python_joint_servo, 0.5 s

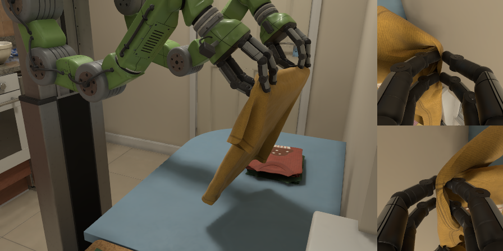R joints -3 15 56 69 150 116 -36, 693 -128 404, 68 19 -70, -72 0 -70, 0, tips 19 -5 148, 18 8 149, -18 6 148, -18 -10 148. L joints -5 18 49 74 148 118 -35, 695 114 403, 69 -19 -70, 71 0 70, 0, tips 18 9 147, 18 -7 148, -18 -7 147, -18 5 148. Torso joints 731. Base. Camera 930 -765 574, -51 78 -36, 84 55 0
right.servo_j([-0.051, 0.260, 0.976, 1.197, 2.620, 2.030, -0.624])
right.gripper.move(0.000)
right.move_thumb(0.019, -0.005, 0.148)
right.move_index(0.018, 0.008, 0.149)
right.move_middle(-0.018, 0.006, 0.148)
right.move_ring(-0.018, -0.010, 0.148)
left.servo_j([-0.080, 0.315, 0.860, 1.284, 2.588, 2.059, -0.619])
left.gripper.move(0.000)
left.move_thumb(0.018, 0.009, 0.147)
left.move_index(0.018, -0.007, 0.148)
left.move_middle(-0.018, -0.007, 0.147)
left.move_ring(-0.018, 0.005, 0.148)
torso.move(0.731)
base.move(0.000, 0.000, 0.000)

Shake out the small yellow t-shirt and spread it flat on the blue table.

right.servo_j([-0.061, 0.298, 0.895, 1.166, 2.652, 1.911, -0.574])
right.move_thumb(0.018, 0.025, 0.129)
right.move_index(0.018, -0.035, 0.118)
right.move_middle(-0.018, -0.035, 0.118)
right.move_ring(-0.018, 0.032, 0.119)
left.servo_j([-0.088, 0.353, 0.783, 1.248, 2.620, 1.941, -0.562])
left.move_thumb(0.018, -0.021, 0.130)
left.move_index(0.018, 0.033, 0.119)
left.move_middle(-0.018, 0.033, 0.119)
left.move_ring(-0.018, -0.035, 0.119)
